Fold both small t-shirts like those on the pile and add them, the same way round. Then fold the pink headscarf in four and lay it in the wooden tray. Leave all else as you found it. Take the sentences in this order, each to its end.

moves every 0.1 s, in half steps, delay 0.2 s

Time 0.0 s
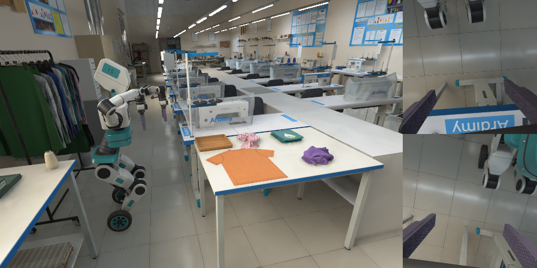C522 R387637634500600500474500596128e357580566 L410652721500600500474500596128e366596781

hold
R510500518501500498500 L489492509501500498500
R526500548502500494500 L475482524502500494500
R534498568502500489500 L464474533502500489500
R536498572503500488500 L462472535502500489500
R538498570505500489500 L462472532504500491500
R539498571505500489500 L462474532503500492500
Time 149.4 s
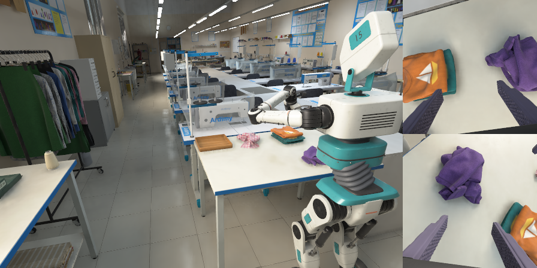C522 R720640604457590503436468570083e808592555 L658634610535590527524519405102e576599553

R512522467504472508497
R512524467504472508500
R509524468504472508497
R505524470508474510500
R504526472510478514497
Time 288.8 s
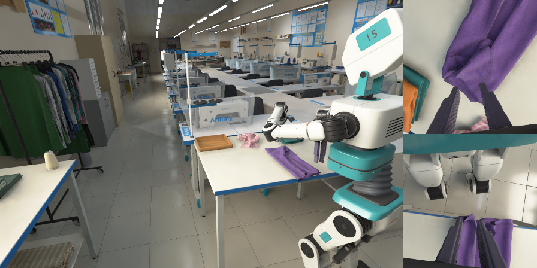C522 R663666528495598478402490480026e725602589 L629661603512595527435529430038e589611518

L503500502 B512499451
R502500501500502500500 B509500461
B505500478
R499500497500500500500
L496500499
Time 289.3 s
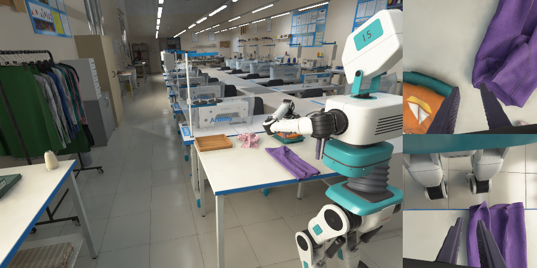C522 R670666537491597479401490496026e741602587 L648661616516595525424528441038e595611539

R498500499
hold
hold
R501498503500502500503 L496500499498498499500
R508492517498510499500 L474500495493490496500
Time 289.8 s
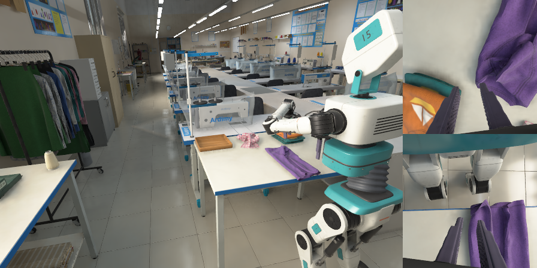C522 R670666537491597480401490497026e742602587 L649661617517595525424528442038e595611540

R516488534497520498504 L452498490487482491503
R516486544496526499500 L443498489482478491500
R511486545496526499503 L444498490482476491500
R507486548495526497500 L447498489484476492500
R504488548495526497503 L450500489484478492500
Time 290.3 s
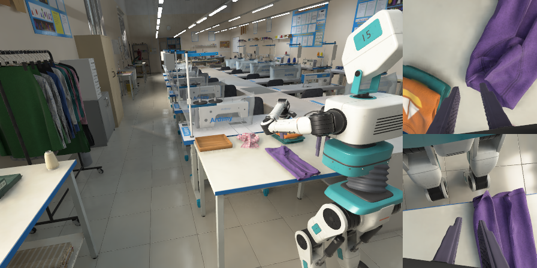C522 R672663544489597479401491511030e749601587 L640660615519596519433527431038e591610538

R501490549497526498500 L453500491482478491500
R499490549497524498500 L457498493483478489504
R496490550497524498500 L459498492484478492500
R493492551497526498505 L462500492484476492500
R494494553497526498500 L468500494482476491500
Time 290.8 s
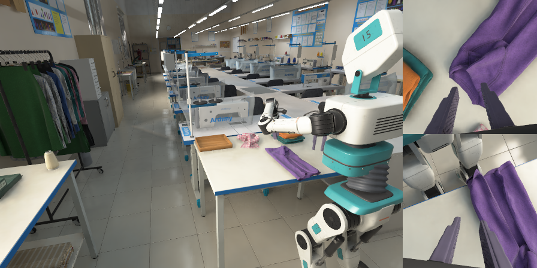C522 R673660557486596478406494535036e757599586 L627660612526596508452520415042e587609536

R491496554497526498500 L470500495482476491500
R488496554497526498500 L477498495484478492503
R488498554497526498504 L481498497485478490500
R487498556498526499500 L487498498485478490500
R486500558498526499500 L491500499487478494500
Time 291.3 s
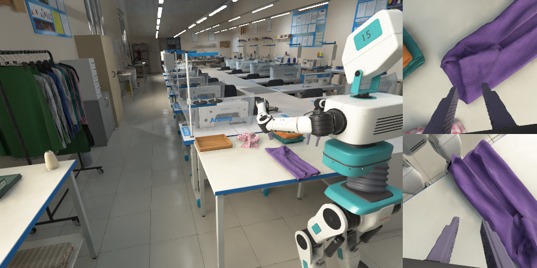C522 R671658572482596478418498557041e758598586 L618660610533594499474508404045e587606537

R482500560498528499500 L494500501492480497500
R478502562500528500500 L493502503497482501500
R471502562502530501500 L493504503499482502500
R467504565503530499500 L495504504502482501500
R462506566503530499500 L495504504502484501500
